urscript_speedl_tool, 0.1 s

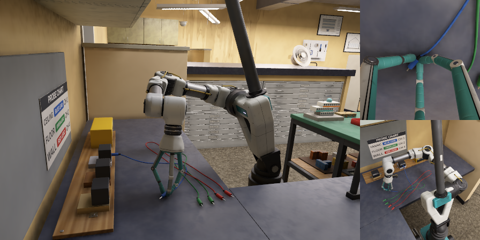R -25 472 772, -5 98 -18, 93 -2 -38, 3, tips 0 -16 198, 3 1 198, -4 2 199. Base. Camera 1223, 1 26 96, 100 -3 0

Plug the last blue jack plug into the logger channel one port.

speedl(in_tool([-0.005, 0.000, -0.051, 0.00, 0.00, 0.00]), a=5)
rq_move(204)
set_thumb([0.000, 0.000, 0.000])
set_index([0.000, 0.000, 0.000])
set_middle([0.000, 0.000, 0.000])
set_base([0.000, 0.000, 0.00])
